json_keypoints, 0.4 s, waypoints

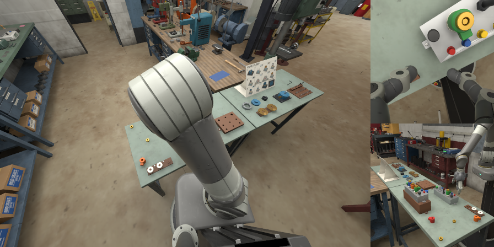R 393 160 143, 0 -5 -100, -19 -98 5, 49, tips 0 -37 176, 30 124 157, 0 35 178, -30 123 158. Base. Camera 13 150 867, 59 -6 -81, -9 -100 0
{"arm": {"points": [393.6, 166.2, 262.7, 399.6, 194.2, 141.2, 386.5, 126.7, 144.5], "thumb": [0.0, -37.0, 175.8], "index": [30.3, 124.3, 157.2], "middle": [0.0, 35.1, 178.1], "ring": [-30.3, 123.4, 157.9]}, "base": [0.0, 0.0, 0.000]}

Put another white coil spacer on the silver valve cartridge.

{"arm": {"points": [342.8, 233.5, 242.4, 326.8, 257.6, 120.9, 365.2, 200.4, 124.1], "thumb": [0.0, -37.5, 175.4], "index": [30.3, 124.5, 157.0], "middle": [0.0, 34.6, 178.1], "ring": [-30.3, 124.5, 156.8]}, "base": [-0.1, 0.0, 0.000]}
